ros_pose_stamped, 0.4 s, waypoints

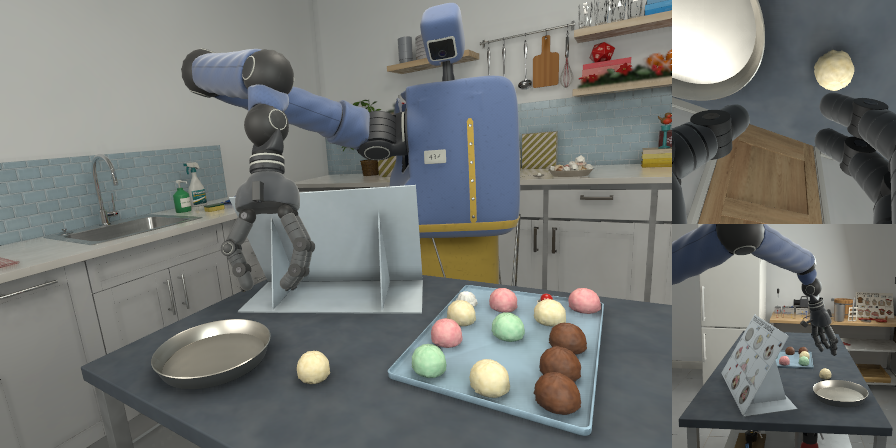R 846 -320 158, 34 3 -94, -7 100 1, 52, tips 0 -38 177, 15 36 178, -15 36 178. Camera 1425 -35 371, -94 -26 -20, -25 96 -9
pose: {position: {x: 0.8464, y: -0.3203, z: 0.1584}, orientation: {x: -0.033, y: 0.984, z: 0.011, w: 0.175}}
gripper: {position: 0.0521}
thumb: {thumb_x: 0.0000, thumb_y: -0.0383, thumb_z: 0.1767}
index: {index_x: 0.0152, index_y: 0.0362, index_z: 0.1778}
middle: {middle_x: -0.0152, middle_y: 0.0364, middle_z: 0.1781}

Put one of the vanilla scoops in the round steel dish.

pose: {position: {x: 0.8692, y: -0.2594, z: 0.1147}, orientation: {x: -0.039, y: 0.984, z: 0.011, w: 0.173}}
gripper: {position: 0.0589}
thumb: {thumb_x: 0.0000, thumb_y: -0.0417, thumb_z: 0.1766}
index: {index_x: 0.0152, index_y: 0.0397, index_z: 0.1777}
middle: {middle_x: -0.0152, middle_y: 0.0398, middle_z: 0.1779}
